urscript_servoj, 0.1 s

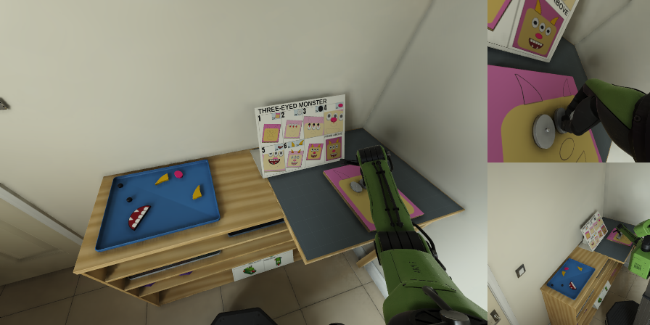R joints 30 37 66 -74 23, 546 -566 41, -21 -24 -95, 74 -67 1, 6, tips 15 31 125, 15 60 126, 6 44 68, -10 41 60. Torso joints 682. Base. Head -7 46. Camera 129 -9 638, 69 -8 -72, -12 -99 0
servoj([0.5201, 0.6479, 1.1553, -1.2900, 0.4066])
rq_move(240)
set_thumb([0.015, 0.031, 0.125])
set_index([0.015, 0.060, 0.126])
set_middle([0.006, 0.044, 0.068])
set_ring([-0.010, 0.041, 0.060])
set_torso([0.682])
set_base([0.000, 0.000, 0.0000])
set_head([-0.1163, 0.7992])

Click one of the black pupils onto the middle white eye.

servoj([0.5175, 0.6512, 1.1578, -1.2925, 0.4072])
set_thumb([0.015, 0.030, 0.125])
set_index([0.015, 0.061, 0.126])
set_base([0.000, 0.000, 0.0001])
